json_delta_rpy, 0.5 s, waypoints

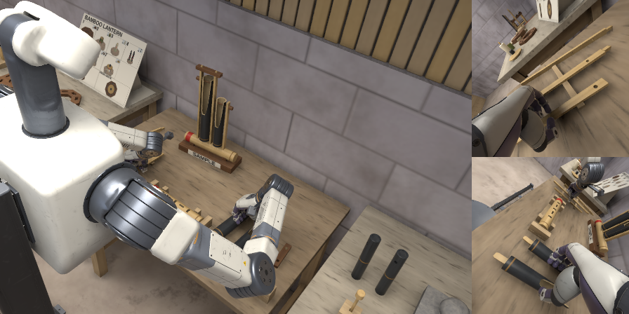R 538 -181 89, -1 -15 -99, 5 99 -15, 50, tips 14 14 124, 21 79 125, 4 80 125, -12 80 122, -28 82 109. L 530 332 13, 0 0 -100, -1 -100 0, 1, tips 18 -34 105, 19 -58 105, 6 -44 68, -10 -41 59, -21 -39 54. Base. Camera -249 -607 1133, 64 41 -65, 61 -79 10

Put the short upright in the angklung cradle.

{"right": {"position": {"x": 0.3, "y": 0.3, "z": -0.1}, "thumb": {"thumb_x": 0.2, "thumb_y": -0.5, "thumb_z": -0.2}, "index": {"index_x": 0.0, "index_y": 0.2, "index_z": 0.0}, "middle": {"middle_x": 0.0, "middle_y": 0.2, "middle_z": 0.0}, "ring": {"ring_x": 0.0, "ring_y": -0.2, "ring_z": 0.0}}, "left": {"position": {"x": -0.3, "y": 0.1, "z": -2.1}, "rotation": {"roll": 0.0, "pitch": 0.2, "yaw": 0.0}, "grip": 0.17, "thumb": {"thumb_x": -0.5, "thumb_y": 9.1, "thumb_z": 2.0}, "index": {"index_x": -1.4, "index_y": -10.2, "index_z": 2.1}, "middle": {"middle_x": 0.0, "middle_y": 0.9, "middle_z": 5.8}, "ring": {"ring_x": -0.1, "ring_y": 0.6, "ring_z": 5.3}, "little": {"little_x": 0.1, "little_y": 0.2, "little_z": 4.6}}, "base": {"forward": 0.0, "left": -0.1, "turn_left": 0.0}}
